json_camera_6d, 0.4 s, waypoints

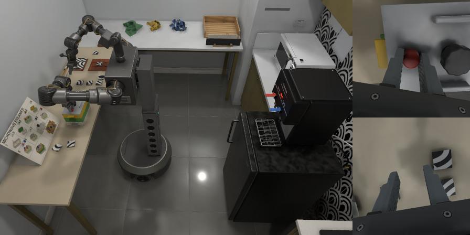R -898 -392 2084, -34 62 71, -2 -76 65, 36. L -802 -64 1867, -13 62 78, 30 -72 63, 23. Base. Camera 1522, 0 -65 -76
{"right": {"position": [-0.898, -0.392, 2.084], "rotation": [-0.939, -0.209, -0.272, -0.020, -0.757, 0.653], "gripper": 0.036}, "left": {"position": [-0.802, -0.064, 1.867], "rotation": [-0.943, -0.320, 0.091, 0.305, -0.719, 0.625], "gripper": 0.023}, "base": [0.000, 0.000, 0.000]}

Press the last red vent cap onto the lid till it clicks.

{"right": {"position": [-0.898, -0.393, 2.084], "rotation": [-0.939, -0.210, -0.272, -0.020, -0.757, 0.653], "gripper": 0.036}, "left": {"position": [-0.802, -0.065, 1.865], "rotation": [-0.943, -0.321, 0.088, 0.305, -0.724, 0.619], "gripper": 0.036}, "base": [0.000, 0.000, 0.000]}
